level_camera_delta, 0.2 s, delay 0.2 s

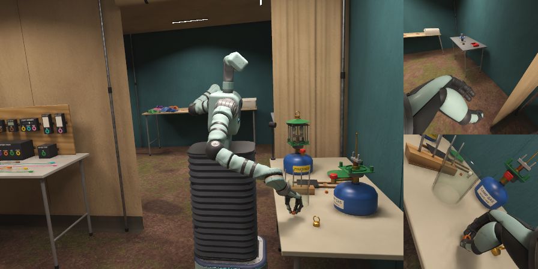R 362 607 1286, -1 100 7, 98 0 21, 8, tips 13 29 104, 18 49 105, 3 50 106. L 236 250 2480, 60 74 -31, -26 -19 -95, 30, tips 13 -18 104, 18 -61 105, 3 -60 105. Base. Camera 638, -1 18 98, 100 7 0

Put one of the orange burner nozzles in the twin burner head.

R557439468500500500492t500507498i500495499m500496499 L500500500500500500501t500500500i500500500m500499500 B500500500
